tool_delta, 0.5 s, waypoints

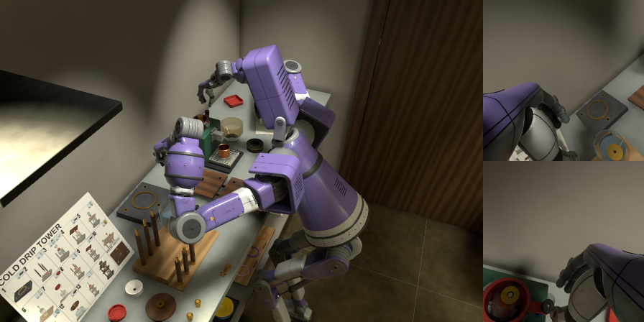R -154 1052 1708, 0 100 0, -72 0 69, 28, tips 15 26 124, 24 68 125, 6 68 125, -10 40 66. L -232 929 1108, 0 100 0, 85 0 -52, 43, tips 15 -18 124, 24 -75 126, 6 -76 125, -10 -40 66. Base. Camera 1313, 0 64 77, 100 -1 0

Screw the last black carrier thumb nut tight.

R498498499500500500501t499499500i500500500m500500500r500500500 L500500500500498500499t500499500i500501500m500501500r500500500
